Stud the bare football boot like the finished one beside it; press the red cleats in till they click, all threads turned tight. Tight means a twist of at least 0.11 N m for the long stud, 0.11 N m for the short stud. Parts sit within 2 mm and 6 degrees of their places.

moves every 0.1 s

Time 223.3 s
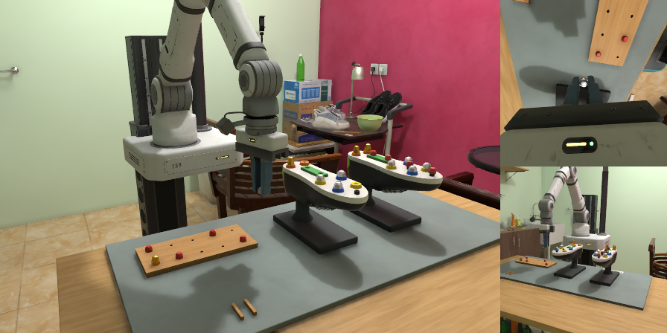C517 R510567438500600500429500571014e471451500

R552480497500474500500
R552480497500474499500
R551480498500474499500
R551480498500474499500
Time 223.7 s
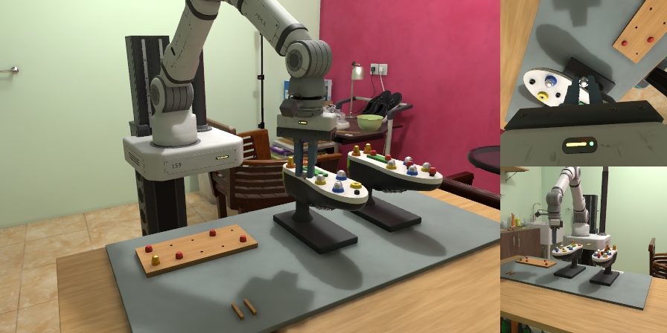C517 R532558437500600500407500537014e480454501

R552482497500474499500
R551486497500474499500
R543498498500474499500
R533510499500475500500
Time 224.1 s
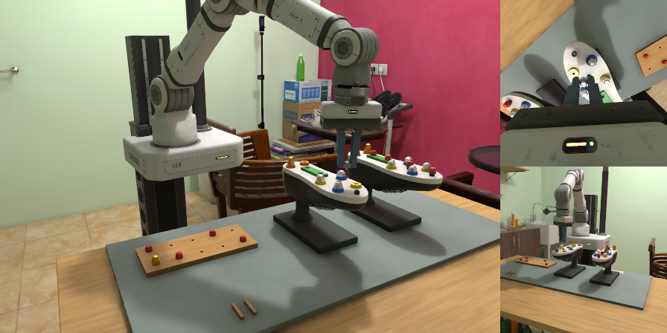C517 R553555437500600500400500499014e491463500

R519515499500481500500
R508514499500487499500
R501509499500493499500
R499504500
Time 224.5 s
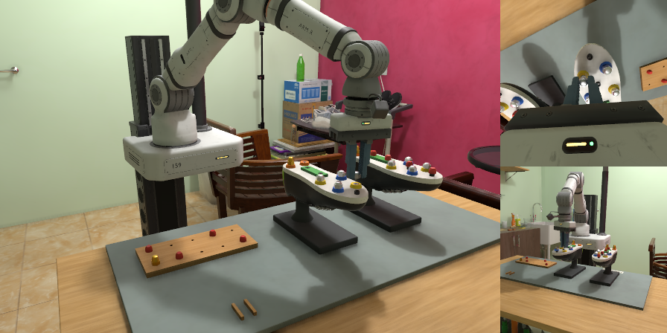C517 R556560437500600500402500481014e495468498

hold
R500500500
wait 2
R500502501
R500505501
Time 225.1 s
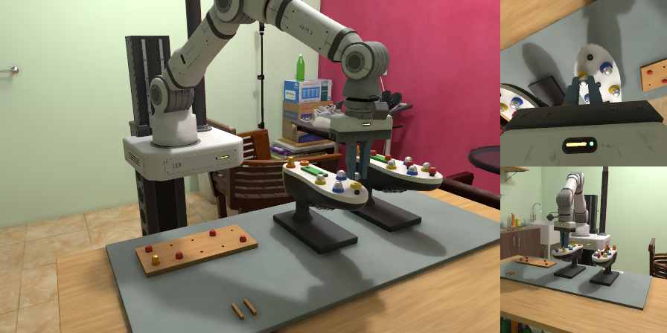C517 R556561437500600500402500482014e495468498

R500506500
R500505500
R500503500
R500502500500503500500
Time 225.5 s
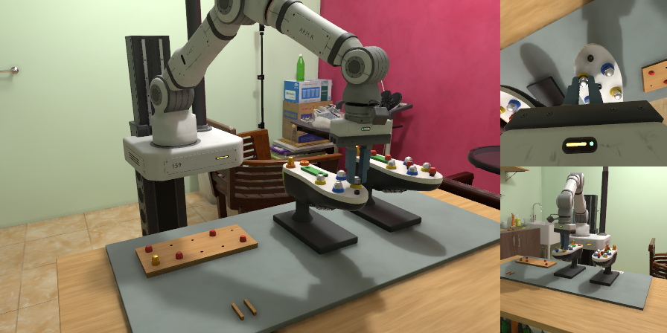C517 R556563437500600500402500482014e496469498

R500502500500523500500
R500502500500544500500
R500502500500553501500
R500502500500555501500
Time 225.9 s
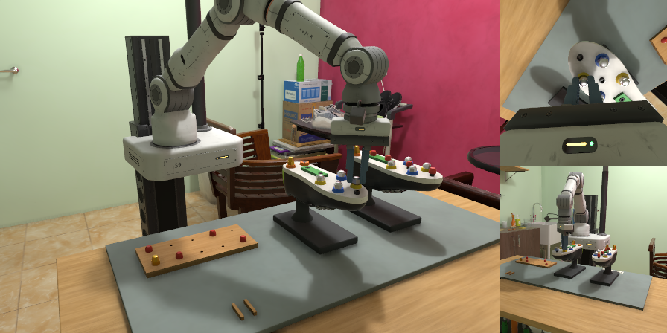C517 R556563437500600500406500534014e496469498

R500502500500555501500
R500502500500555501500
R500502500500556501500
R500502500500556501500
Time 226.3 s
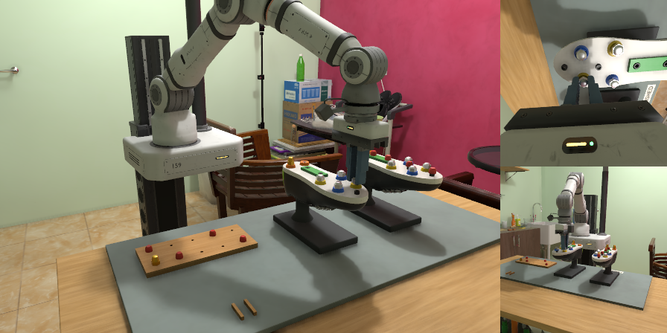C517 R556563437501600500461500592014e495469498

R500502500500555501500
R500502500500555501500
R500502500500556501500
R500502500501556501500
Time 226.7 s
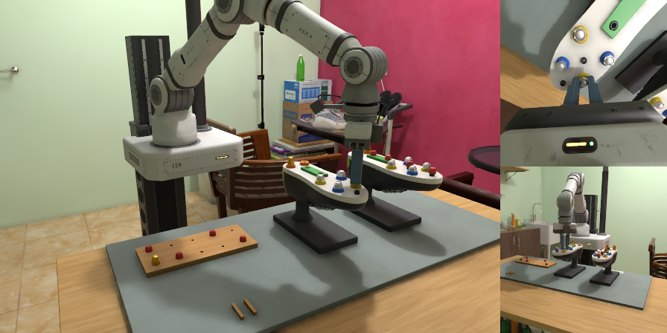C517 R556563437500600500541500591014e495468498

R500502499501555501500
R500502499500555501500
R500502499500556501500
R500502499500556501500
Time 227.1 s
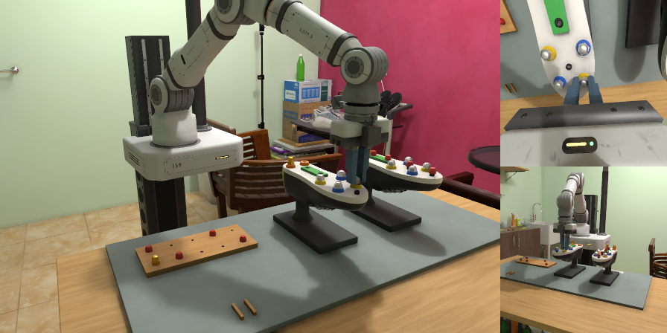C517 R556563437500600500595500531014e496469498

R500502499500556501500
R500502499500555501500
R500502499500555501500
R500502499500556501500
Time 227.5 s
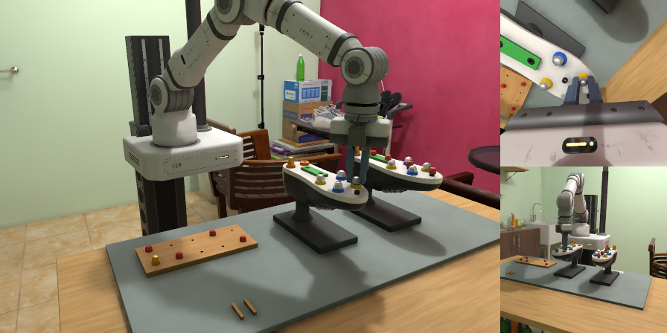C517 R557563437500600500588500452014e496469498

R500502499500556501500
R500502499500555501500
R499502499500555501500
R499502499500556501500
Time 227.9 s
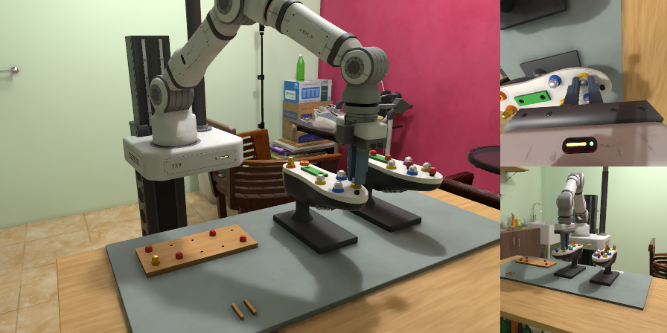C517 R557563437500600500524500403014e496469498

R499502500500556501500
R499501500500553501500
R499501500500539501500
R500501500500524501500
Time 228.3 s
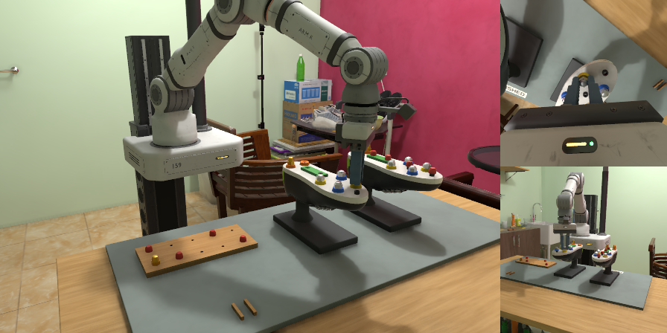C517 R557563437501600500453500412014e495469498

R500501500500511501500
hold
hold
R500501500500500500510
R500501500500500500508
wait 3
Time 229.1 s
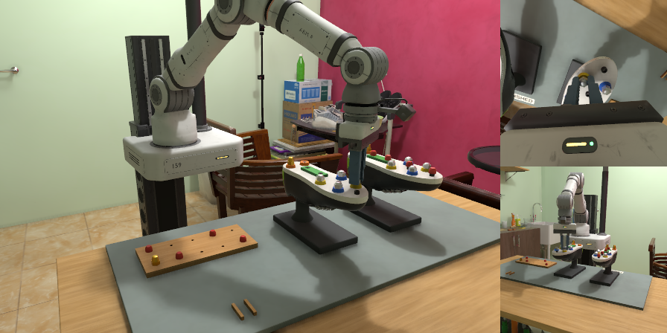C517 R557563437500600500445500417014e496469498

hold
hold
hold
R500499500500496500500
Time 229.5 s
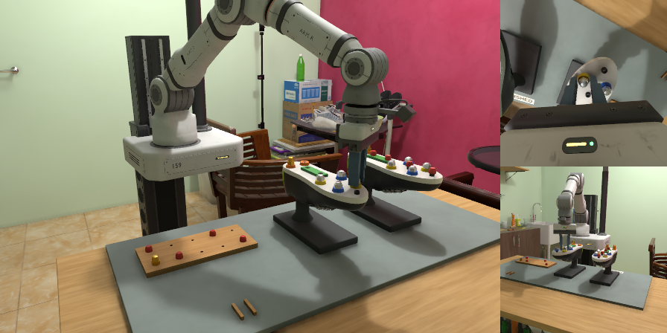C517 R557564437500600500445500416022e496469498

R499499500500478500500
R500499500500458500500
R500500500500448499500
R500500500500447499500
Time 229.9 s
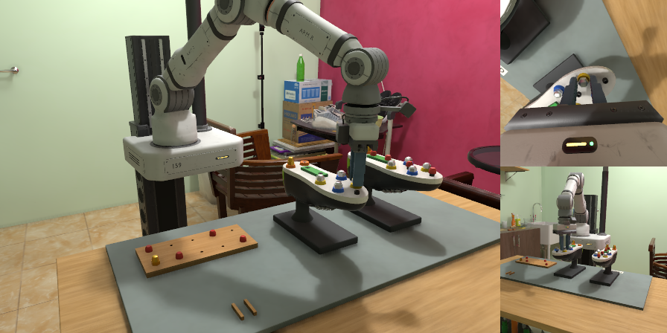C517 R557564437500600500504500400022e496469498

R499499500500447499500
R500499500500446500500
R500500500500446500500
R500500500500447500500
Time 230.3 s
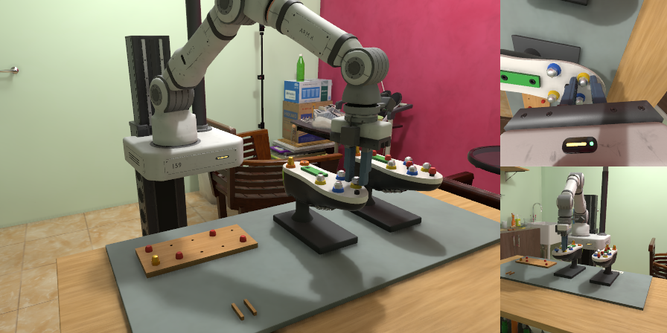C517 R557563437500600500575500434022e496469498

R500500500500447499500
R500499501500446499500
R500500501500446500500
R500500500500447500500
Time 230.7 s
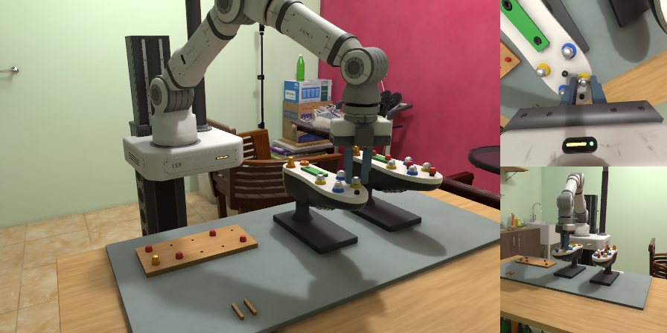C517 R557563437500600500600500509022e496469498

R500500500501447500500
R499499500500447499500
R500500500500446499500
R500499500500446500500
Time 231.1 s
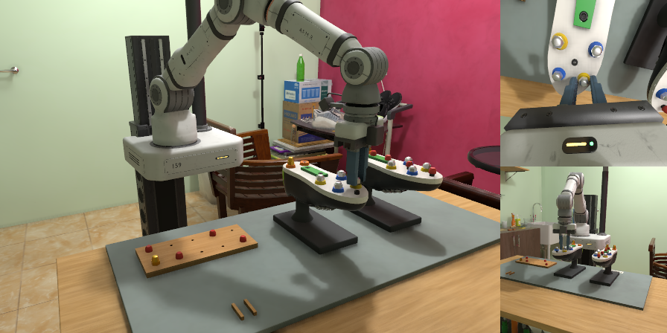C517 R556563437500600500563500578022e496469498

R500500500500447500500
R500500500500447499500
R499500500500446499500
R500500500500446500500
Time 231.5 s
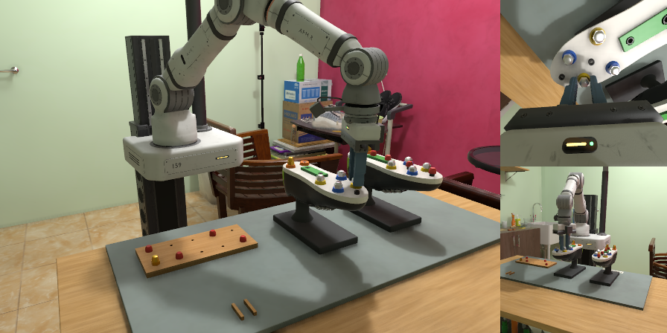C517 R556563437500600500487500599022e496469498

R500499500500447500500
R500499501500447499500
R499499501500447499500
R500500500500447499500
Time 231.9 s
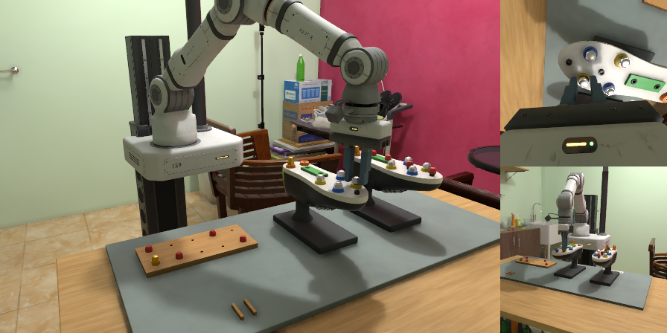C517 R556563437500600500420500560022e496469498

R500500500500446499500
R500500500500450500500
R500499500500469500500
R500500500500489500500
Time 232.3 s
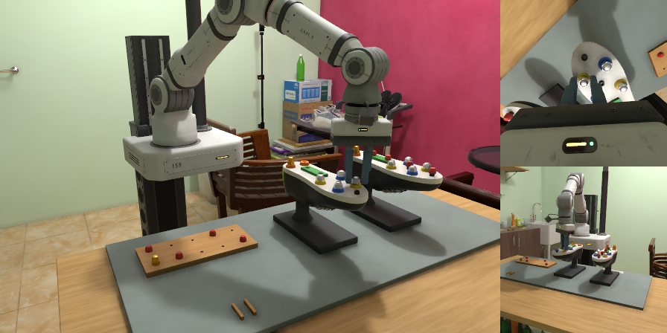C517 R557563437500600500400500506022e496469498

hold
R499500500500500500478
hold
hold
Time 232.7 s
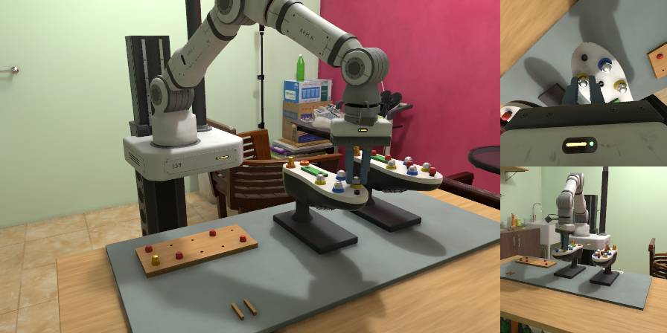C517 R556563437500600500400500506015e496469498

hold
hold
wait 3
R500499500500523500500
R500499500500545500500
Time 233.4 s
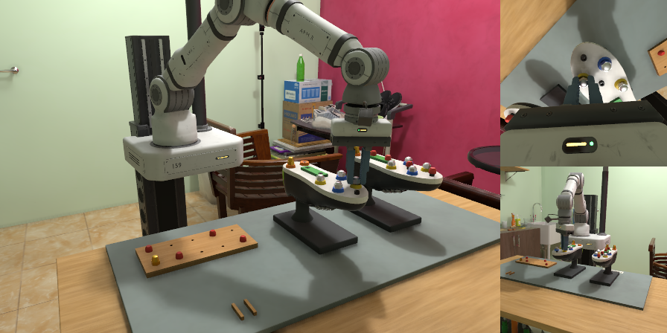C517 R556563437500600500402500519014e496469498

R500499500500553500500
R500499500500553501500
R500499500500553501500
R500499500500553501500
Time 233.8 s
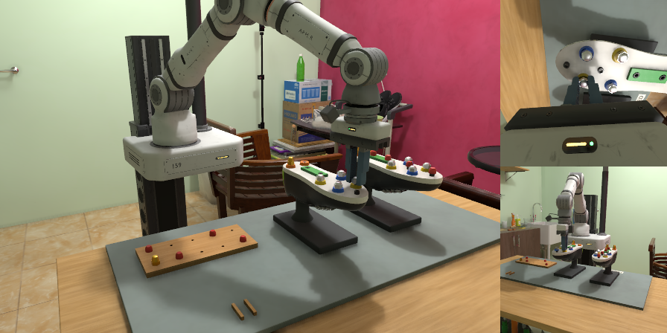C517 R556563437500600500445500584014e495469498

R501499500500554501500
R501499500500554501500
R501499500500553501500
R501499500500553501500
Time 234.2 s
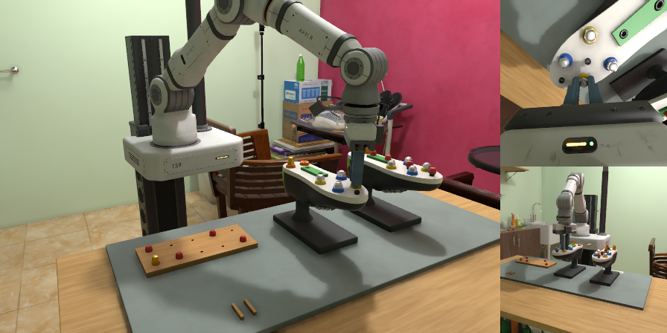C517 R556563437500600500522500597014e496469498

R501499499500553501500
R501499499500554500500
R501499499500554500500
R500499499500553501500
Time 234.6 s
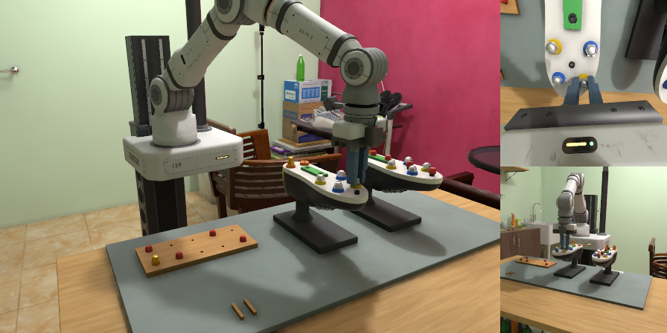C517 R556564437500600501586500551014e496469498

R500499499500553501500
R500499499499554501500
R500499499499554501500
R500499499500553501500
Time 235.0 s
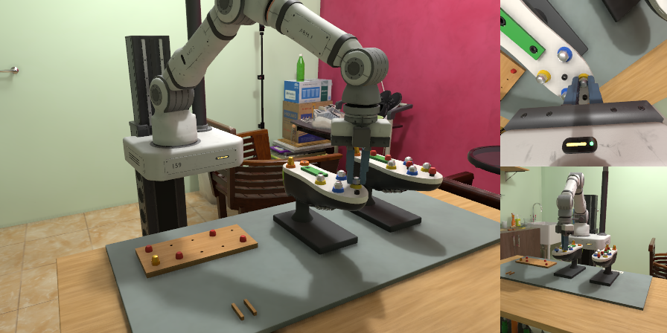C517 R557564437500600500596500474014e496469498

R500499499500553501500
R499499499500554501500
R499499499499554501500
R499499499500553501500
